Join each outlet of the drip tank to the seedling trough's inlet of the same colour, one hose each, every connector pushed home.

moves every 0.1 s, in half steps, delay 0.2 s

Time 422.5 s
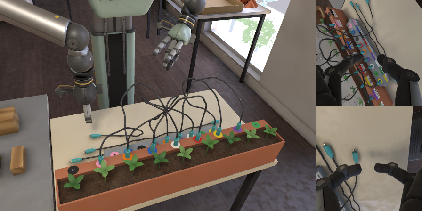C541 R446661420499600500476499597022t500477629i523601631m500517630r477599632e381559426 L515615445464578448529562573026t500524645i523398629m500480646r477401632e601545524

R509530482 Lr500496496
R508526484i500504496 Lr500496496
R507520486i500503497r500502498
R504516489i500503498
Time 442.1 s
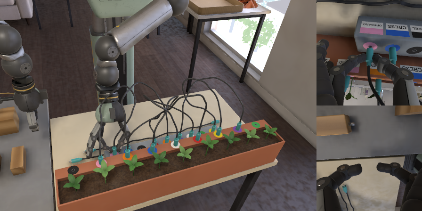C541 R404656405499600500465500594024t500479629i523603629m500520631r477603629e349565446 L475656381514583445595505531007t500513644i523421645m500489645r477421645e516565465

hold
hold
hold
L501508503
L503512503
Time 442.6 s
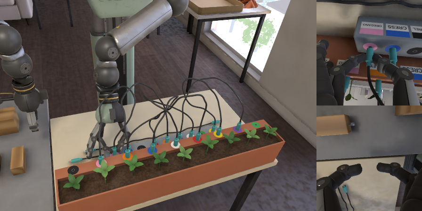C541 R404656405499600500465500594024t500479629i523603629m500520631r477603629e349565446 L475656381514583445595505531006t500513643i523421645m500489645r477421645e516565465

L503516503
L503516503
L501516503
L501514503
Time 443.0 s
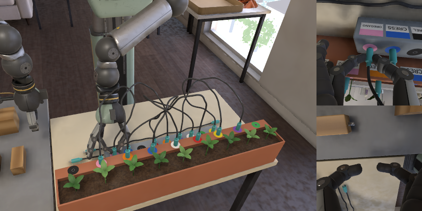C541 R404656405499600500465500594024t500479629i523603629m500520631r477603629e349565446 L475657381514582445595505531006t500513643i523421645m500489645r477421645e516566465

L502514505
L502516505
hold
hold
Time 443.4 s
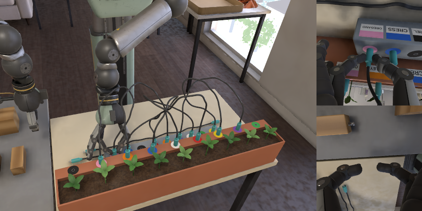C541 R404656405499600500465500594024t500479629i523603629m500520631r477603629e349565446 L475658381514582445595505531006t500513643i523421645m500489645r477421645e516567465

L501504503t500481491i500501500m500531483r500501500
L501508504t500494498m500510497e499514502
L502504505t500501500i500499500m500501500r500499500e504518501
L502498505i500499500m500499500r500499500e504512501
L501496503t500501500
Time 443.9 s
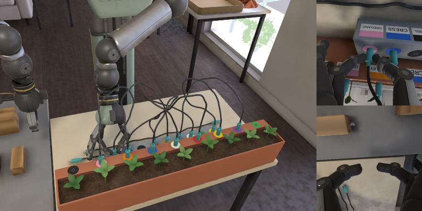C541 R404656405499600500465500594024t500479629i523603629m500520631r477603629e349565446 L475658381514583445595505531007t500513643i523422645m500488646r477422645e516567465

L501492504t500501500m500500499
L501488509t500503499m500498499
L500482513
L498474518t500502500
